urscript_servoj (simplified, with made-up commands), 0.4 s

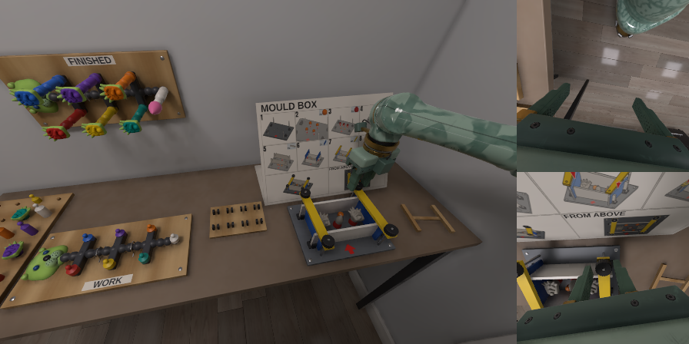R joints 90 70 -79 106 122 -110 -116, 477 -385 91, 0 0 -100, 11 -99 0, 37. L joints 5 131 -47 140 89 -28 127, 251 436 35, 1 -2 -100, -99 13 -1, 110. Torso joints 242. Base. Head -14 43. Camera 188 -20 482, 71 -18 -68, -25 -97 0
right: servoj([1.5690, 1.2302, -1.3787, 1.8449, 2.1295, -1.9276, -2.0248])
right: rq_move(170)
left: servoj([0.0868, 2.2895, -0.8203, 2.4404, 1.5598, -0.4833, 2.2248])
left: rq_move(0)
set_torso([0.242])
set_base([0.000, 0.000, 0.0000])
set_head([-0.2491, 0.7504])

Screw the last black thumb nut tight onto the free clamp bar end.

right: servoj([1.6003, 1.2309, -1.4176, 1.8451, 2.1279, -1.9127, -1.9036])
right: rq_move(255)
left: servoj([0.0877, 2.2901, -0.8218, 2.4403, 1.5604, -0.4822, 2.2227])
